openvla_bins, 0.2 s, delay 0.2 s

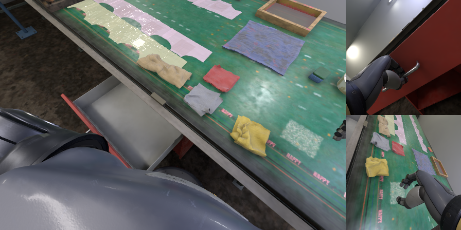R 442 74 351, 0 47 88, -30 -84 45, 31, tips 15 24 124, 24 69 126, 6 70 125, -10 40 66, -21 39 59. L -376 158 701, 42 -11 90, -52 78 34, 0, tips 15 -39 124, 17 -54 125, 4 -53 125, -13 -57 122, -29 -53 110. Base. Head 22 62. Camera 1346, 0 -47 -88

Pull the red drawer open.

128 128 128 128 128 128 82 128 128 128 128 128 128 128 128 128 128 128 128 128 128 128 126 130 127 128 128 128 0 128 128 128 128 128 128 128 128 128 128 128 128 128 128 128 128 128 128 128 128
